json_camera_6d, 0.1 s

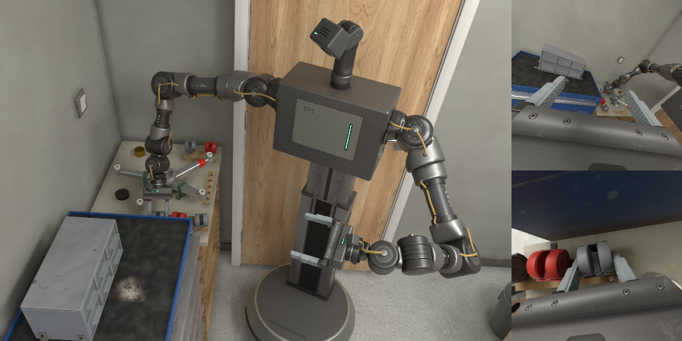R -388 182 1774, -2 99 16, -100 -1 -5, 53. L 123 171 1168, -92 -22 31, 37 -75 55, 110. Base. Camera 1360, 4 -76 -64
{"right": {"position": [-0.388, 0.182, 1.774], "rotation": [0.049, 0.157, -0.986, -0.999, -0.008, -0.051], "gripper": 0.053}, "left": {"position": [0.123, 0.171, 1.168], "rotation": [-0.109, -0.626, -0.772, 0.369, -0.747, 0.554], "gripper": 0.110}, "base": [0.000, 0.000, 0.000]}

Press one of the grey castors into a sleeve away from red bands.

{"right": {"position": [-0.388, 0.182, 1.774], "rotation": [0.050, 0.157, -0.986, -0.999, -0.008, -0.051], "gripper": 0.011}, "left": {"position": [0.123, 0.171, 1.168], "rotation": [-0.108, -0.626, -0.772, 0.369, -0.747, 0.554], "gripper": 0.110}, "base": [0.000, 0.000, 0.000]}
